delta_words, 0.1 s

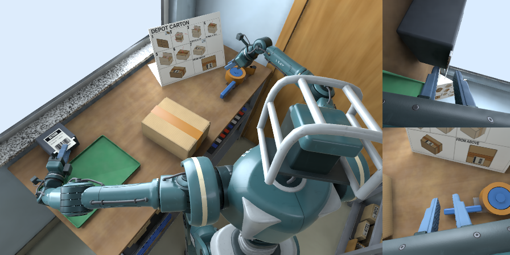R 253 826 939, -48 83 29, 52 1 85, 24. L -436 962 519, -2 14 99, -1 -99 14, 26. Base. Camera 1038, 7 82 57, 100 -9 0

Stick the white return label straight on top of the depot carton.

R right 0 tipaway 0 L right 0 close 26
